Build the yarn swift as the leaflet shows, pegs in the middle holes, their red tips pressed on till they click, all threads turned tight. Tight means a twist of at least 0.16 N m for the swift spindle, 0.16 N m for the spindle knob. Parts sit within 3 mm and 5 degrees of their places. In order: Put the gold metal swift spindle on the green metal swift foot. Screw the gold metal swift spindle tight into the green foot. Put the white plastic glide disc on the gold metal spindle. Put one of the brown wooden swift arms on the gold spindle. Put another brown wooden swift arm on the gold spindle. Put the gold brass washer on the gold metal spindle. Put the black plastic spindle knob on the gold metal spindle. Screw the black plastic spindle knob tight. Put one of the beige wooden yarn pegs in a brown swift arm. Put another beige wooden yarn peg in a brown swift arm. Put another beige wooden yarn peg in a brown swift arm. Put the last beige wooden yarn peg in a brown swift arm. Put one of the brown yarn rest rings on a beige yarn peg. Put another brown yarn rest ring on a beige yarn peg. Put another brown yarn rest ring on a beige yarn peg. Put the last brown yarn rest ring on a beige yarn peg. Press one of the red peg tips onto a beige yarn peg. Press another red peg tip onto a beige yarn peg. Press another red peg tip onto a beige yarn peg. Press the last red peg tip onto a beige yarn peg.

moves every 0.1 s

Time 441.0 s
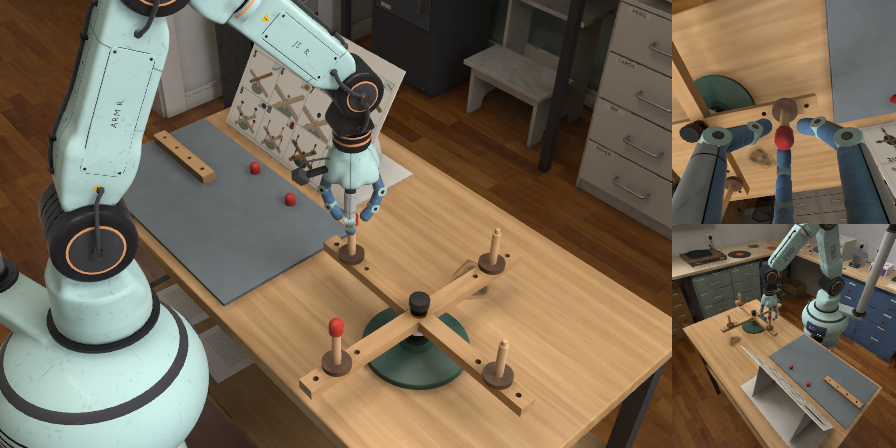C541 R506714506501600499506501600033t500476646i522513647m479512647e445595481

R500493500
R500485501t500499500
R498478505
R493476511
R485484525
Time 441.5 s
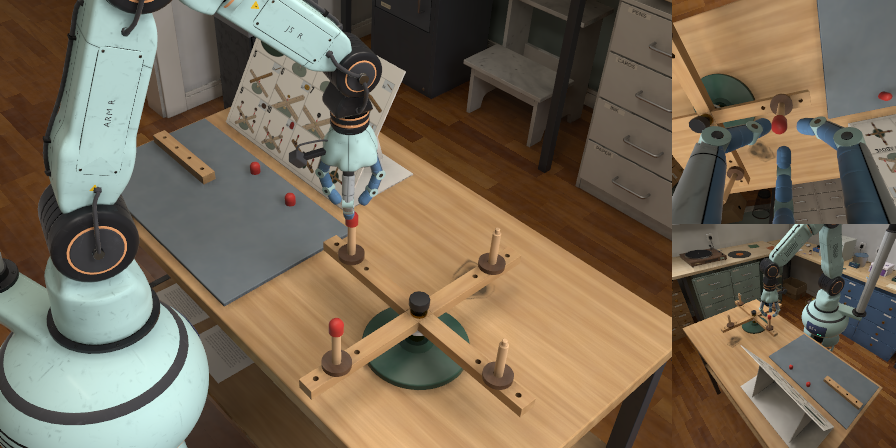C541 R505705508501600499506501600034t500475646i522513647m479512647e440593479

R478496540
R473506549
R470514553
R470518554
R469519554
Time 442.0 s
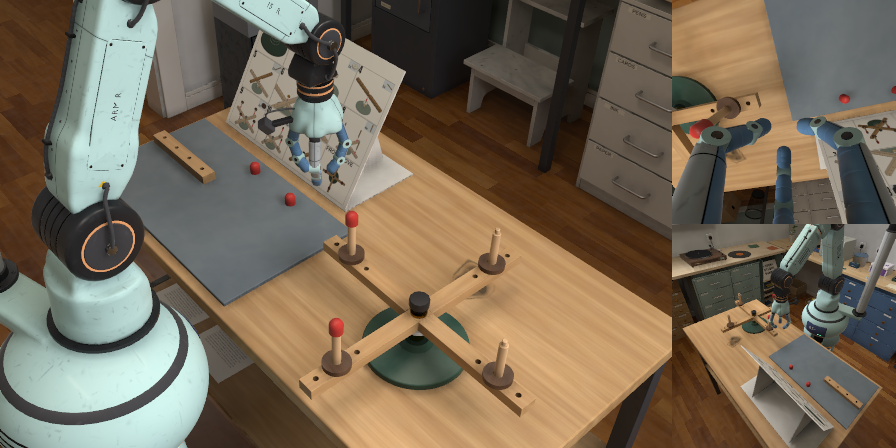C541 R490709534501600498506502600034t500475646i522513647m479512647e439594488

R469520554
R470520554
R470520554
R469520554
R469521554
